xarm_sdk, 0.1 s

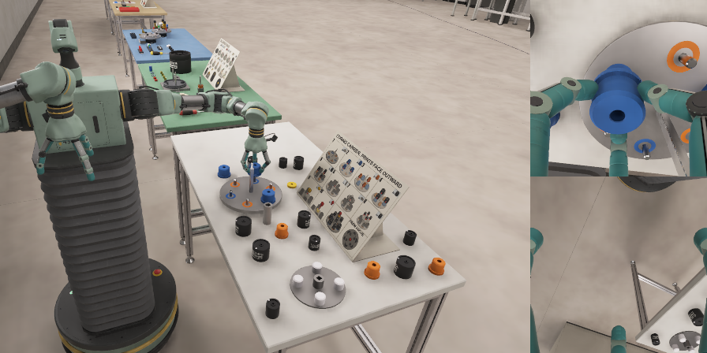R 383 -11 321, 0 0 -100, 0 100 0, 142, tips 0 -82 147, 71 41 147, -71 41 147. L 157 616 82, 0 0 -100, 75 66 0, 42, tips 0 28 146, 26 -15 146, -25 -15 146. Base. Camera 1421 105 866, -78 35 -52, 38 93 5
right.set_servo_cartesian([383.3, -10.8, 321.1, -180.0, -0.2, 179.9])
right.set_gripper_position(850)
right.move_thumb(0.0, -81.8, 146.7)
right.move_index(70.8, 40.8, 146.7)
right.move_middle(-70.7, 40.7, 146.7)
left.set_servo_cartesian([156.5, 616.2, 82.1, 179.9, -0.2, 131.1])
left.set_gripper_position(253)
left.move_thumb(0.0, 28.3, 145.9)
left.move_index(25.8, -15.0, 145.7)
left.move_middle(-25.4, -14.6, 146.0)
base.move(0.0, 0.0, 0.0)

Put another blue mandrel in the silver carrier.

right.set_servo_cartesian([383.2, -10.7, 321.1, -179.9, -0.3, 179.9])
right.move_index(70.7, 40.7, 146.8)
right.move_middle(-70.7, 40.7, 146.8)
left.set_servo_cartesian([157.3, 615.7, 71.9, 179.9, -0.1, 131.1])
left.set_gripper_position(164)
left.move_thumb(0.0, 12.5, 140.6)
left.move_index(6.6, -4.0, 137.3)
left.move_middle(-5.0, -3.0, 137.3)
base.move(0.1, 0.1, 0.0)
